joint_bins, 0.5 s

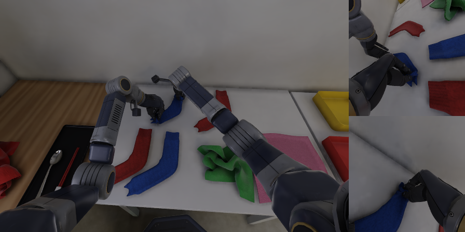R joints 1 57 -44 45 10 -66 47, 697 -86 781, 0 0 -100, 97 -23 0, 0, tips 15 40 125, 22 51 126, 5 51 126, -12 47 122, -28 49 109. L joints -5 43 -7 60 37 -84 -59, 575 28 782, 0 0 -100, -30 95 0, 0, tips 16 -39 125, 23 -52 126, 7 -51 126, -12 -47 122, -28 -49 109. Torso joints 516. Base. Head -6 52. Camera 110 -7 1371, 62 -6 -78, -10 -100 0

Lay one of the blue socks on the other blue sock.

142 122 122 187 129 81 132 1 128 128 128 128 128 128 128 128 128 128 128 128 128 128 128 131 118 128 182 128 92 153 0 128 128 128 128 128 128 128 128 128 128 128 128 128 128 128 128 128 128 128 128 128
